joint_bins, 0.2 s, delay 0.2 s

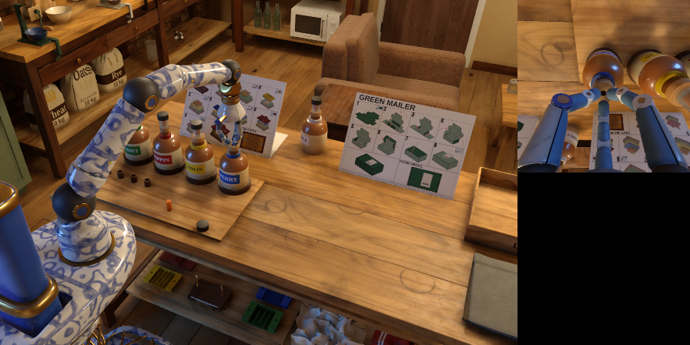R joints 27 39 11 65 -7 76 -79, 602 -202 208, 0 0 -100, 48 88 0, 11, tips 0 -14 146, 12 7 147, -12 7 147. Torso joints 524. Base. Camera -624 -884 1118, 72 34 -60, 43 -90 0

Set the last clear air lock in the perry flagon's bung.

125 122 129 124 129 138 130 71 128 121 128 135 132 128 121 132 128 128 128 128 128
